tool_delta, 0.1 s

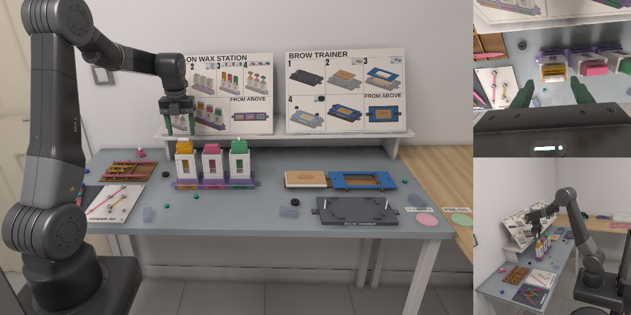R -210 442 1013, 0 100 1, 100 0 -7, 66. Base. Camera 1504, -2 48 88, 100 5 0

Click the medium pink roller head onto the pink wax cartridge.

R506468485500503494500
